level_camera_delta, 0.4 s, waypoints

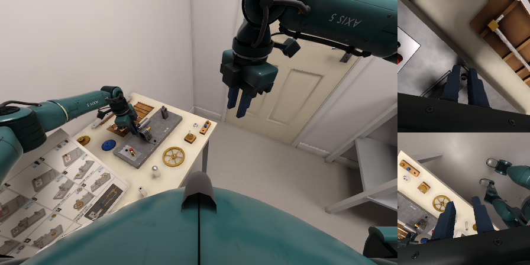R 94 250 288, -1 100 -1, 47 -1 -88, 28. L -309 553 475, 8 100 0, -6 1 100, 13. Base. Head 0 50. Camera 593, 0 77 64, 100 0 0

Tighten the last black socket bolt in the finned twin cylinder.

R500500500501500500500 L501500502500541500487 B500500500 E504498
